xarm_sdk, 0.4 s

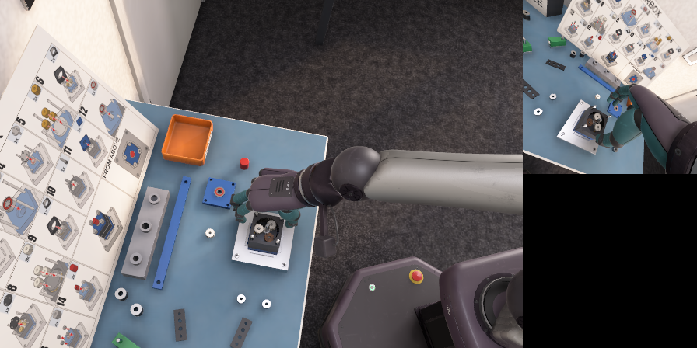R 463 -249 126, 0 0 -100, 91 -41 0, 68, tips 15 5 125, 24 88 125, 6 88 125, -10 40 66, -21 39 60. Base. Camera 584 14 925, -15 -40 -91, -97 24 6
arm.set_servo_cartesian([462.7, -249.5, 125.8, 179.8, 0.0, 65.7])
arm.set_gripper_position(604)
arm.move_thumb(15.0, 5.0, 124.5)
arm.move_index(23.6, 88.1, 125.2)
arm.move_middle(6.1, 88.4, 124.9)
arm.move_ring(-10.0, 40.5, 65.8)
arm.move_little(-21.4, 39.0, 59.7)
base.move(0.0, 0.0, 0.0)

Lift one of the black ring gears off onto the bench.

arm.set_servo_cartesian([459.7, -244.6, 124.8, 180.1, -0.1, 65.8])
arm.set_gripper_position(605)
arm.move_thumb(15.1, 4.9, 124.1)
arm.move_index(23.6, 88.8, 125.2)
arm.move_middle(6.0, 88.5, 124.9)
arm.move_ring(-10.1, 40.4, 65.2)
arm.move_little(-21.1, 39.0, 59.8)
base.move(-0.1, 0.1, 0.0)
